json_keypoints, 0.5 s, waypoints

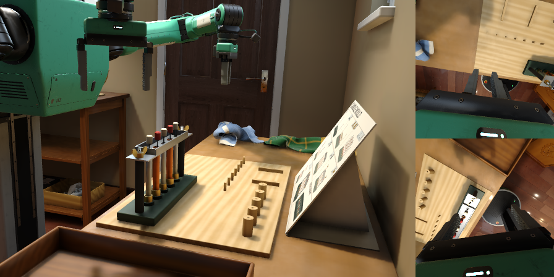R 399 -249 315, 0 0 -100, -76 -64 0, 109. L 482 333 293, 0 0 -100, 1 -100 0, 27. Base. Camera 778 -922 387, -26 94 -22, 96 28 4
{"right": {"points": [399.0, -248.0, 435.5, 448.8, -206.8, 315.5, 349.8, -290.2, 315.5]}, "left": {"points": [482.2, 333.6, 413.0, 482.5, 309.9, 293.1, 482.2, 356.6, 292.9]}, "base": [0.0, 0.0, 0.000]}

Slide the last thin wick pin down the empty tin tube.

{"done": true}
